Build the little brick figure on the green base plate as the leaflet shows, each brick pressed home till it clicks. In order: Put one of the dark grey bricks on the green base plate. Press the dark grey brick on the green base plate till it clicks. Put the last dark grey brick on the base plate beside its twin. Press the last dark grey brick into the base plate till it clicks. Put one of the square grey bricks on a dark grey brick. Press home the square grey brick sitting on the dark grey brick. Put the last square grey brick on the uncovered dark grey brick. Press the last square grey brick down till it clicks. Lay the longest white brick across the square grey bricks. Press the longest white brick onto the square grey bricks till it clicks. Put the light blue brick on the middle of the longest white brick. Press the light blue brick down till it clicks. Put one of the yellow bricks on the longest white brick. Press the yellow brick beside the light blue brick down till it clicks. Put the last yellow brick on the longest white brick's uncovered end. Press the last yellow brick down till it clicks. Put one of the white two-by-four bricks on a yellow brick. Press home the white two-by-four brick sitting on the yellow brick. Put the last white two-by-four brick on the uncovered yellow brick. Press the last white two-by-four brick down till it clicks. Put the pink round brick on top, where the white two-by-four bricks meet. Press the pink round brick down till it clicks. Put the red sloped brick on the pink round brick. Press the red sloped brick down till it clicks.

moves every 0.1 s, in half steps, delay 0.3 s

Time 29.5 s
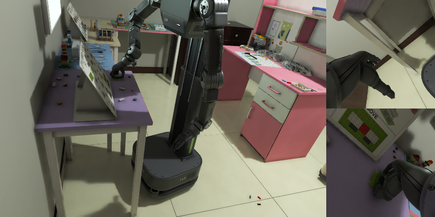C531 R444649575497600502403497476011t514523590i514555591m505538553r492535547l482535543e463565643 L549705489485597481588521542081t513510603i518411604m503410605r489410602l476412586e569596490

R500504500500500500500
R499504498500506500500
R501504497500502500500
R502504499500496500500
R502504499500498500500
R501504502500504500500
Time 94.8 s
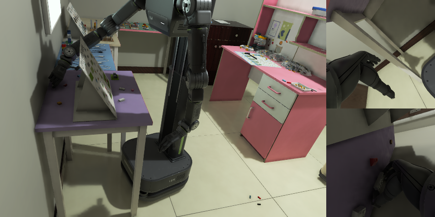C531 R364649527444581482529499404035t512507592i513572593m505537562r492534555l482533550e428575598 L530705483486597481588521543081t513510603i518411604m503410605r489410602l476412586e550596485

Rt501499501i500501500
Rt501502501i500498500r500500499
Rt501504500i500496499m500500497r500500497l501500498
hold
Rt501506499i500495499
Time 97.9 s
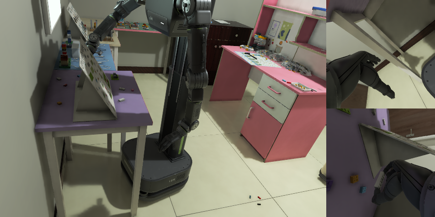C531 R398635567447581474542499409028t512512591i513568591m505538552r491536547l482534543e443551647 L530705483486597481588521543081t513510603i518411604m503410605r489410602l476412586e550596485

R623510528502528499500
R622518520502524499500e565510523
R616526514502516499500e571524517
R590536509500502500500
R561542506501490502500
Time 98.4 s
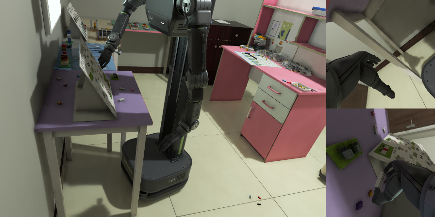C531 R423635577443581487523500403028t512512591i513568591m505538552r491536547l482534543e455545655 L530705483486597481588521543081t513510603i518411604m503410605r489410602l476412586e550596485

R531534503501486502500
hold
R503506501500496500500
hold
hold
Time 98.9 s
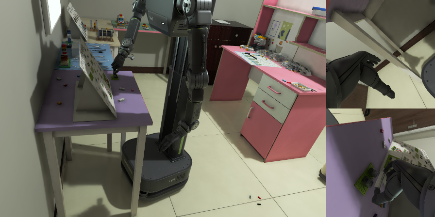C531 R438642579443581487524501403028t512512591i513568591m505538552r491536547l482534543e468552657 L530705483485597481588521543081t513510603i518411604m503410605r489410602l476412586e550596484

hold
hold
hold
hold
R499500498
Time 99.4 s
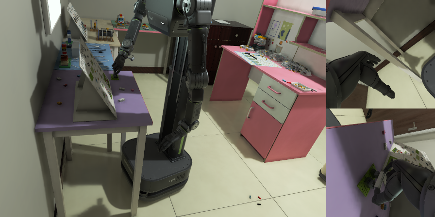C531 R438642579443581486524500403028t512512591i513568591m505538552r491536547l482534543e469552657 L530705483486597481588521543081t513510603i518411604m503410605r489410602l476412586e550596484

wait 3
R504504500500502500500
R507506501500506500500
R504506500
R501506497
R495506493
R494506491
R495504493
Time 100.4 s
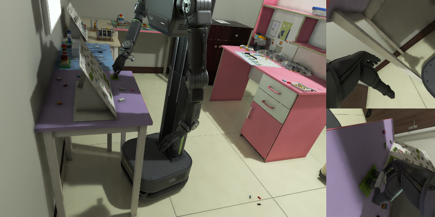C531 R438643579443581487522500402028t512512591i513568591m505538552r491536547l482534543e470553656 L530705483486597481588521543081t513510603i518411604m503410605r489410602l476412586e550596484

hold
hold
hold
R497502499
hold
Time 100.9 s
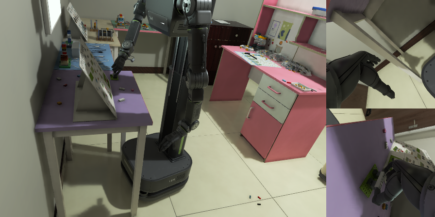C531 R438644578443581487522500402028t512512591i513568591m505538552r491536547l482534543e468554656 L530705483485597481588521543081t513510603i518411604m503410605r489410602l476412586e550596484

hold
R497504499
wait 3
R499500498
R499498498
R497498499501500502500
R497500497503500501500
R497502499
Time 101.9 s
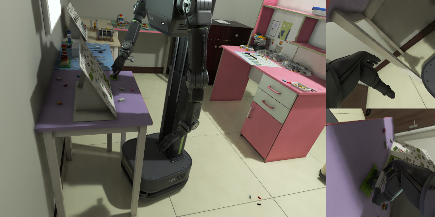C531 R437644578443581487522500402028t512512591i513568591m505538552r491536547l482534543e468554656 L530705483485597481588521543081t513510603i518411604m503410605r489410602l476412586e550596484

R499504498
hold
R500504500
hold
hold
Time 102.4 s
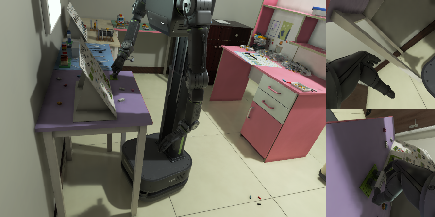C531 R437644578442581488522501402028t511512591i513568591m505538552r491536547l482534543e466554655 L530705483485597481588521543081t513510603i518411604m503410605r489410602l476412586e550596484

R498504501
hold
R499504498
hold
hold
R500504500
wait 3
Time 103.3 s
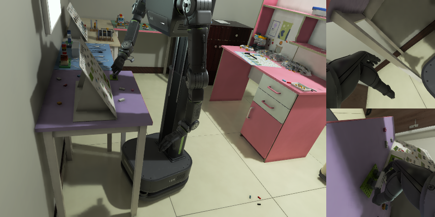C531 R437644578442581488522501402028t511512591i513568591m505538552r491536547l482534543e466554655 L530705483485597481588521543081t513510603i518411604m503410605r489410602l476412586e550596484

R500500500
hold
R499500498502500499500
R497500499504500499500
R497502499
R497504499
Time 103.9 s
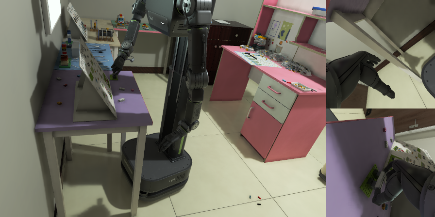C531 R437644578442581488522501402028t511512591i513568591m505538552r491536547l482534543e466553655 L530705483486597481588521543081t513510603i518411604m503410605r489410602l476412586e550596484

hold
R500506500
R499506498500498500500
R497506499502496499500
R499504498502500499500
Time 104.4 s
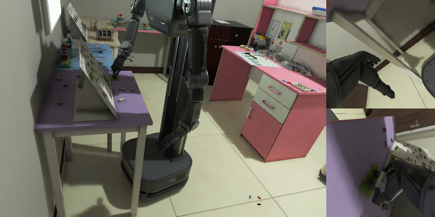C531 R437644578443581489522502402028t512512591i513568591m505538552r491536547l482534543e463553655 L530705483485597481588521543081t513510603i518411604m503410605r489410602l476412586e550596484

R501504497500506500500
R502504499500502500500
R501504502500496500500
R499504503500498500500
R498504501500506500500
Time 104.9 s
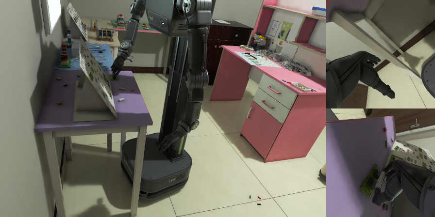C531 R437644578443581490521502402028t511512590i513568591m505538552r491536547l482534543e463553655 L530705483486597481588521543081t513510603i518411604m503410605r489410602l476412586e550596484

R498504501502506499500
R500504500502500499500
hold
hold
hold
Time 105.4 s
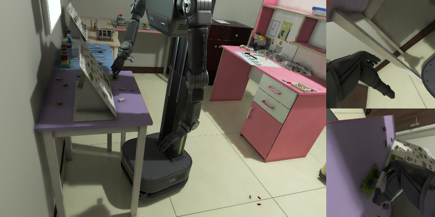C531 R437644578443582490521502402028t511513590i513568591m505538552r491536547l482534543e463553655 L530705483485597481588521543081t513510603i518411604m503410605r489410602l476412586e550596484

R500500500
hold
hold
hold
R500500500
hold
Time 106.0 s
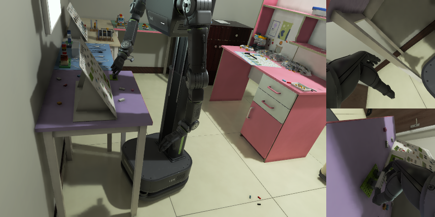C531 R437644578443582490522503402028t511512591i513568591m505538552r491536547l482534543e462553655 L530705483486597481588521543081t513510603i518411604m503410605r489410602l476412586e550596484

hold
hold
R500500500
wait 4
Rt500503499i500496500
R500504500t500501500i500499500
R500506500t499499500i500501500
Rt499498500i500501500
Rt500497501i500502502
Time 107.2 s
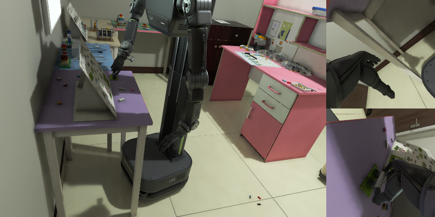C531 R437644578443582490522503402029t512512591i513568591m505538552r491536547l482534543e462552655 L530705483486597481588521543081t513510603i518411604m503410605r489410602l476412586e550596484

Rt501497502i500502503
Rt501496503i500504505
Rt500496503i500502503m500500502r500499501l500500501
Rt500497502i500500501m500499505r500500503l501498502
Rt501499501r500499503l500499504
Rm500500505r500499506
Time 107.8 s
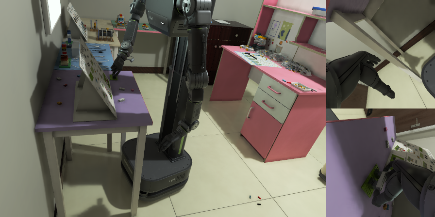C531 R437645578443582490522503402036t512507593i513573596m505538552r491536547l482534543e463553655 L530705483486597481588521543081t513510603i518411604m503410605r489410602l476412586e550596484

Rm500500505l500500502
Rr500499504l500500501
R499496498m500499503r500500502l500500501
R499492498r500500501l501500501
R499488498m500500501r500500501l501500501
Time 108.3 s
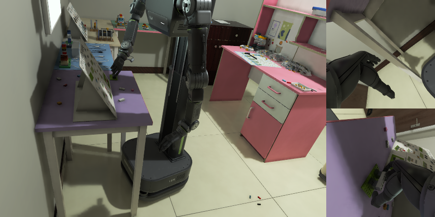C531 R437645578443582490522503402037t512506595i513573596m505537560r491534554l482533547e463553655 L530705483486597481588521543081t513510603i518411604m503410605r489410602l476412586e550596484

R502482499l501500501
R502476499l500500501
R502476499l500500501
Rl500500501
hold
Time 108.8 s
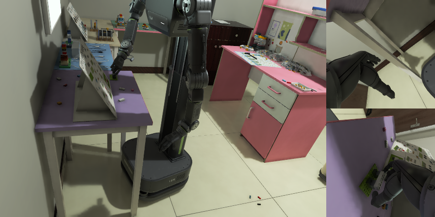C531 R437643578443582490522503402037t512506595i513573596m505537562r491534556l482533549e460551655 L530705483486597481588521543081t513510603i518411604m503410605r489410602l476412586e550596484

hold
hold
R502498499498510490500t500504497i500495496
R502498499497520477500t501510496i501490496
R502496499496528469500t501511497i501489497
R502496499497530467500i501497500
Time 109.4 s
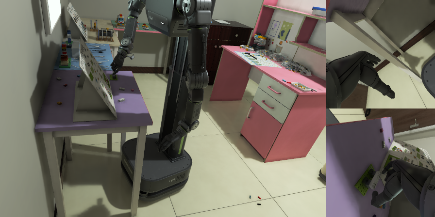C531 R437640578443582490521503402036t513506594i513573595m505537562r491534556l482533550e459549655 L530705483486597481588521543081t513510603i518411604m503410605r489410602l476412586e550596484

R504498499497530465500t501506498i501494498m500500499r500500499
R504498499497532465500t500498499i500497499m499500500r500499500
R504498499495532465500t500499500i500497500m500500501r500499500
R504498499495532465500t500500501m500500501r500500501
R502498499495530467500t500503500r500501500
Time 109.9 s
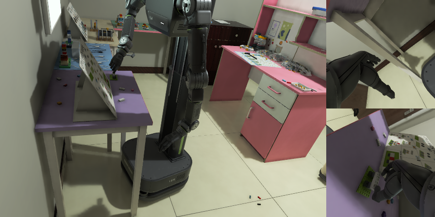C531 R438640578462593497501498400018t514518590i514561591m505537562r491534555l482533550e454546654 L530705483486597481588521543081t513510603i518411604m503410605r489410602l476412586e550596484

R503498501497530467500t500507498i501493497m500500498r500501499e474486493
R503498501497530465500t500501500i500500499m500500499r500500499
R501498502497528467500i500502500
R501498502497520477500t500498501m500500501
Ri500501501
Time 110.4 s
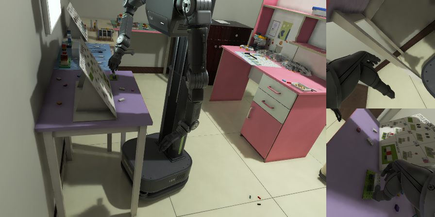C531 R439640578486599501477498403013t514521590i515556590m505537562r492534555l482533550e449544653 L530705483486597481588521543081t513510603i518411604m503410605r489410602l476412586e550596484

hold
hold
R501500497500500500500
hold
hold
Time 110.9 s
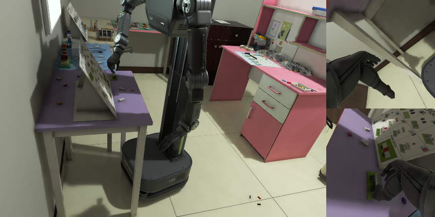C531 R440640579499600500466500406016t514519591i514559591m505537562r492534555l482533550e448543653 L530705483486597481588521543081t513510603i518411604m503410605r489410602l476412586e550596484

hold
R502496499i499501500
R502494499500502500500e490492497
R500494500500516500500i500501500e495496498
R498498501500530500500
R498500501500542500500
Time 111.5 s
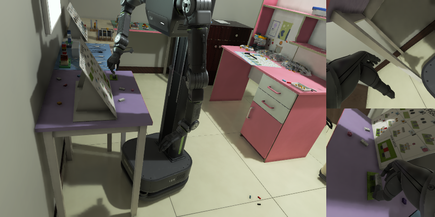C531 R440640578499600500466500406016t514519591i514560591m505537562r492534555l482533550e447543653 L530705483486597481588521543081t513510603i518411604m503410605r489410602l476412586e550596484

R499500498500546500500
R499498498500548500500
R499498498500548500500
R497500499500548500500
R497500499501548502500
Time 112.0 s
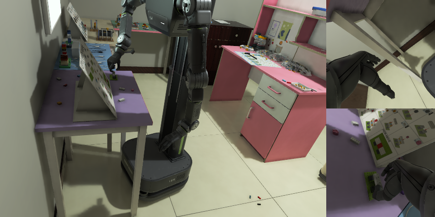C531 R439639578500600500441500419017t514519591i514560591m505537562r492534555l482533550e450545653 L530705483486597481588521543081t513510603i518411604m503410605r489410602l476412586e550596485

R499500498501548502500
R497500499501548502500
R497500499500548500500e539540495
R499500498500546500500
R499500498500546500500
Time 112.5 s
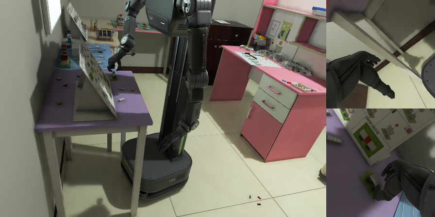C531 R439640578500600500417500445017t514519591i514560591m505537562r492534555l482533550e456552653 L530705483486597481588521543081t513510603i518411604m503410605r489410602l476412586e550596485

R499502498500544500500
R499512498500532500500
R499522498
R500524500501506502500
R500520500
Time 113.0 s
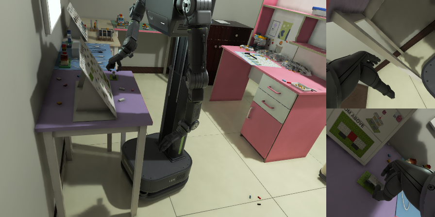C531 R438640578500600500403500474017t514519591i514560591m505537562r492534555l482533550e464560651 L530705483486597481588521543081t513510603i518411604m503410605r489410602l476412586e550596485

R500512500
hold
hold
hold
Rt500503500i500497500
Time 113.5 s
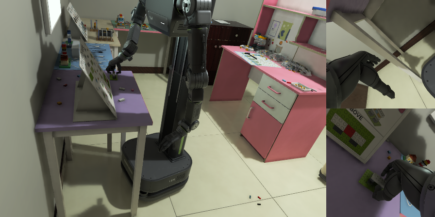C531 R438644578499600500403499477017t514519591i514560591m505537562r492534555l482533550e466563650 L530705483486597481588521543081t513510603i518411604m503410605r489410602l476412586e550596485

Rt501505500i501495500
hold
Ri501495500
Ri500495500
Rt500501500i500495500
Rt500502500i500495500
Rt500503500i501495500
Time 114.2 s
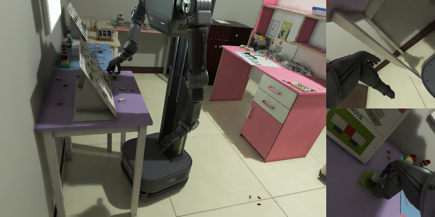C531 R438644578499600500403499477009t515524591i515554592m505537562r492534555l482533550e466563650 L530705483486597481588521543081t513510603i518411604m503410605r489410602l476412586e550596485

Rt500501499i500498499
Rt500503497i501497497m500500498r500500498l500500499
Rt501504497i501496497m500500497l501500498
R502494499t501506498i501495498r500500497
R500490500m500500497l501500498
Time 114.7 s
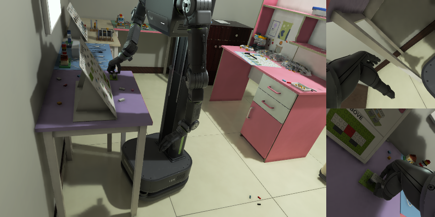C531 R438644578499600500403499477006t514525591i515550592m505537562r492534555l482533550e466563650 L530705483486597481588521543081t513510603i518411604m503410605r489410602l476412586e550596485

R499492498503500503500t500505499r500500498l500500498
R497496497509498505500m500500497r500500498l500500498
hold
Rm500500497r500500498l500501498
hold
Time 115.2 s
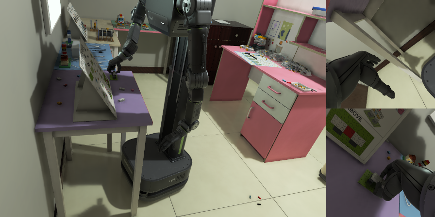C531 R438643578498600501403499477005t515526590i515550592m505537558r492534551l482533547e466563650 L530705483486597481588521543081t513510603i518411604m503410605r489410602l476412586e550596485

hold
R501502497499504503500m500501498r500501498l500501498
R503504497500506506500
R501506497
hold
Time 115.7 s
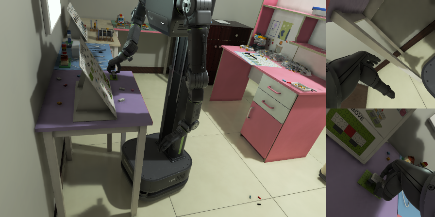C531 R437643578497600504403498476005t515526590i515550592m505537555r492533549l482534544e466564649 L530705483486597481588521543081t513510603i518411604m503410605r489410602l476412586e550596485

R498504501r500501499
R496504501498500501500
R497504499
hold
hold
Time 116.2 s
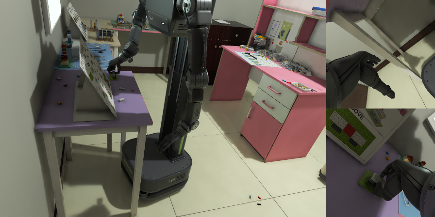C531 R437644578494600504402495479006t515526590i515550592m505538553r492535547l482535543e468566648 L530705483486597481588521543081t513510603i518411604m503410605r489410602l476412586e550596485

R500502500
R501502502
hold
hold
R498502501
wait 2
R500500500t501503499i501496498r500501500
Rt500501500i500498500
Rt500499500i500501500r500499500
R500498500t500499500r500499500
Rt500498500i500502500
R500494500t500497500i500503500
R500484500499500496500t499494501i499507500m500500501r500500501l500500501
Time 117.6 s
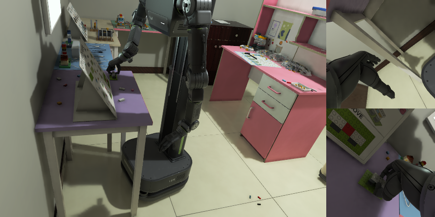C531 R437644578494600503402495479007t515525590i515551592m505538553r492535547l482535543e467566648 L530705483486597481588521543081t513510603i518411604m503410605r489410602l476412586e550596485

R504472505498500494500t499495500i499507500m500499505r500499503
R517476521496500491500t500498500m500500505r499501504l500498504
R528486536496500491500m500500505r500499505l500499503
R526504533497500493500t500501500m500500505l501499505
R516516519m500499504r500500502
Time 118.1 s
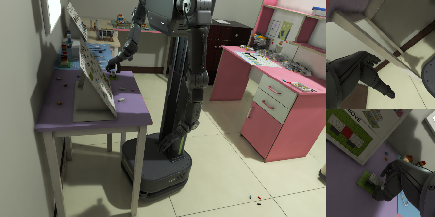C531 R438641579497600502402497479017t514519591i514559592m505537557r492534550l482534544e465562650 L530705483486597481588521543081t513510603i518411604m503410605r489410602l476412586e550596485

R507524506r500500502l501499502
R501524502l500500501
R500526500r500500502l500500501
R503530501i499501502l500500501
R505530502
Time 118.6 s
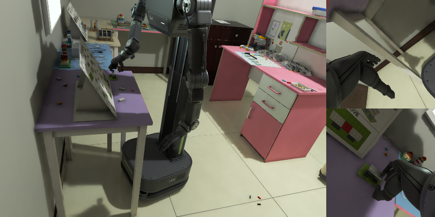C531 R441643583499600500402499479016t514520591i514559590m505536562r492534554l482533549e465559652 L530705483485597481588521543081t513510603i518411604m503410605r489410602l476412586e550596485

R508530503i499502506
R508524503
R510518503i498502509
R510508503i498502509
R509500501i498502509
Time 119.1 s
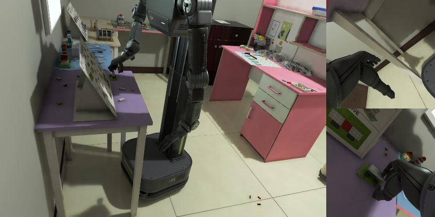C531 R441644583497600500402497479016t514520591i515559586m505536562r492534555l482533550e466559652 L530705483485597481588522543081t513510603i518411604m503410605r489410602l476412586e550596485

R507490501i499501508
R507482501i499501507
R504486500
Ri500500501
Ri501498497
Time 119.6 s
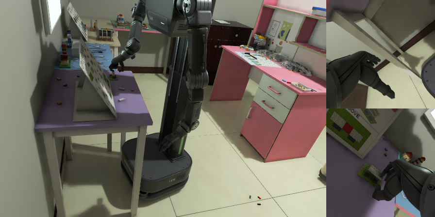C531 R442641583499600500402499479017t514520591i513561595m505536562r492534555l482533550e465558653 L530705483486597481588521543081t513510603i518411604m503410605r489410602l476412586e550596484

Ri501498495
R500498500
hold
Ri500500499
R501498491
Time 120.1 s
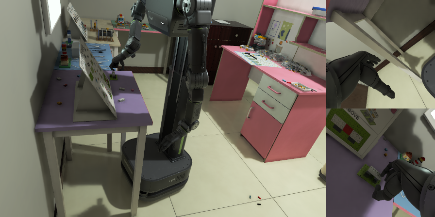C531 R442640583500600501402500479016t514520591i514559593m505536562r492534555l482533550e464557653 L530705483486597481588521543081t513510603i518411604m503410605r489410602l476412586e550596484

R501494476
R502496462
R504502455
R502510462
R502518478
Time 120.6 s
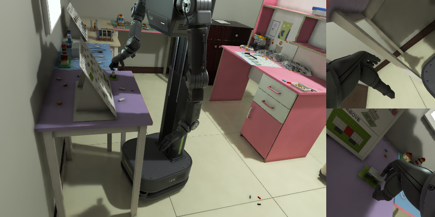C531 R442639580500600501402500479016t514520591i514559592m505536562r492534555l482533550e465559652 L530705483486597481588521543081t513510603i518411604m503410605r489410602l476412586e550596484

R501522491
R501526497
R500526500
R503530501
R503530503i499502504
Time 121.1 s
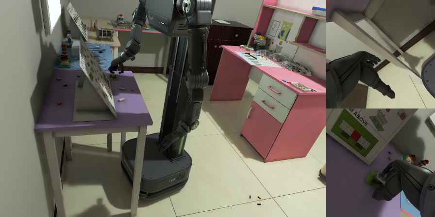C531 R442642576499600501402500479015t514520591i514558590m505536562r492534555l482533550e468565649 L530705483485597481588521543081t513510603i518411604m503410605r489410602l476412586e550596485

R506530504e513512495
R508526503i499503507e514510497
R510520503i498504508
R510512503i498504509
R510504503i498504510
